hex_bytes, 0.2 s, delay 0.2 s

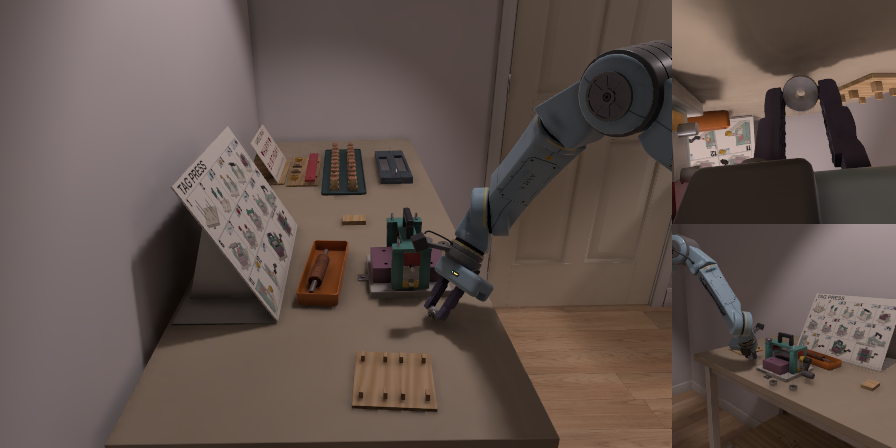R 160 500 756, -53 80 -27, 44 -1 -90, 24. Base. Camera 529, -1 41 91, 100 3 0

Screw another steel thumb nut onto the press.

7F18008077F9A47805FFF800800800
